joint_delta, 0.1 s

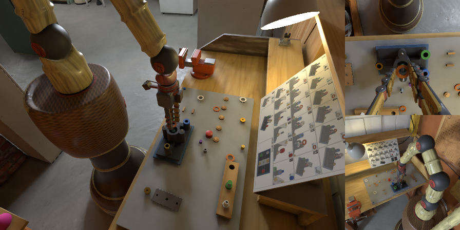R joints 42 6 42 104 0 28 -3, 365 -302 944, 0 0 -100, 64 77 0, 33. Torso joints 294. Base. Camera 244 -775 1522, 17 65 -74, 94 -34 -8

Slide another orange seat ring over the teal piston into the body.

R501517510492501482499495 B500500500
